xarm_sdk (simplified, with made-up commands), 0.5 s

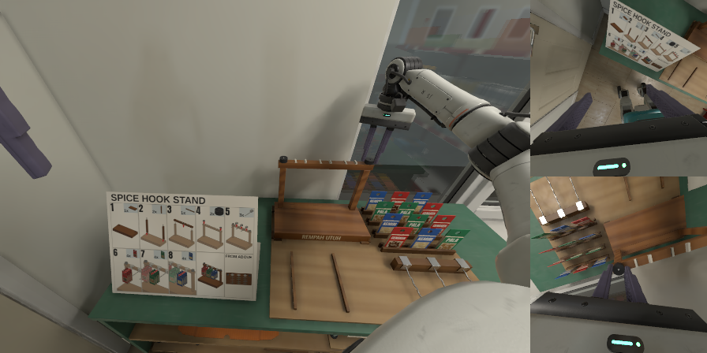R 445 -626 1062, 0 -1 -100, 86 51 0, 26. L 414 151 1279, 0 0 -100, 0 -100 0, 128. Base. Head -30 36. Camera 146 -44 1385, 70 -41 -59, -50 -87 0
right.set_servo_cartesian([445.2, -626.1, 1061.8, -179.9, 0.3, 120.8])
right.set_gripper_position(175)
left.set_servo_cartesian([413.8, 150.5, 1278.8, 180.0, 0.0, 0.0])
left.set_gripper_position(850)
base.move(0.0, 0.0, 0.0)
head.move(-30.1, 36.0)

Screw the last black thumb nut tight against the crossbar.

right.set_servo_cartesian([445.6, -625.6, 1061.8, -179.9, 0.0, 57.8])
right.set_gripper_position(101)
base.move(-0.2, 0.0, 0.0)
head.move(-29.9, 36.0)
